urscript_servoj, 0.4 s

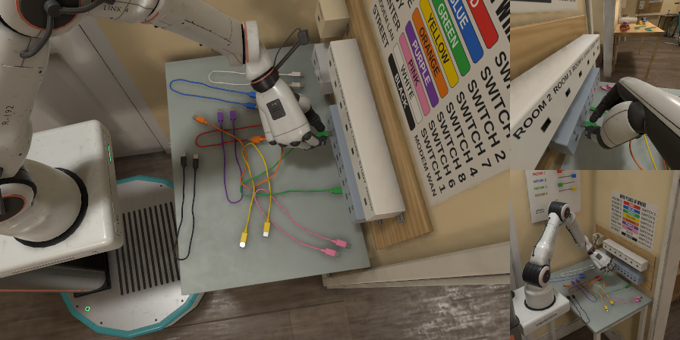R joints -23 38 107 128 -63 25, 687 51 125, 60 -7 -80, -14 -99 -2, 1, tips 22 51 177, 23 81 178, 9 64 91, -14 61 81, -31 58 74. Torso joints 556. Camera 451 -270 920, 7 32 -95, 97 -24 -1
servoj([-0.4023, 0.6677, 1.8662, 2.2283, -1.0933, 0.4332])
rq_move(254)
set_thumb([0.022, 0.051, 0.177])
set_index([0.023, 0.081, 0.178])
set_middle([0.009, 0.064, 0.091])
set_ring([-0.014, 0.061, 0.081])
set_little([-0.031, 0.058, 0.074])
set_torso([0.556])

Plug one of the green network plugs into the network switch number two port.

servoj([-0.3942, 0.6838, 1.8370, 2.2321, -1.0939, 0.4164])
rq_move(255)
set_thumb([0.026, 0.080, 0.165])
set_index([0.028, 0.052, 0.165])
set_middle([0.009, 0.064, 0.090])
set_ring([-0.014, 0.061, 0.080])
set_little([-0.031, 0.059, 0.073])
